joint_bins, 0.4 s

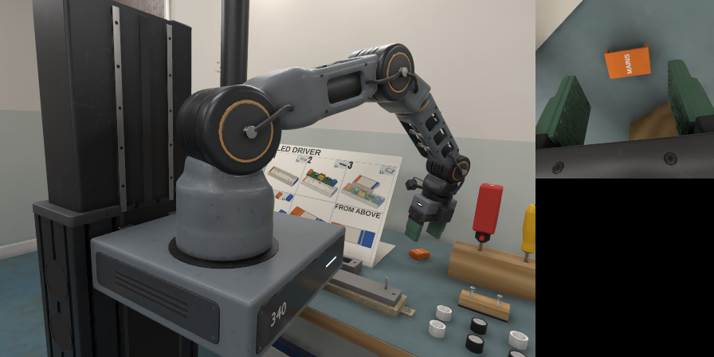R joints -65 64 64 16 51 91, 279 551 74, -17 12 -98, 59 81 -1, 67. Torso joints 548. Base. Camera 339 -349 351, -51 84 -19, 85 52 5

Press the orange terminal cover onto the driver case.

129 145 118 129 122 126 172 128 128 128 128
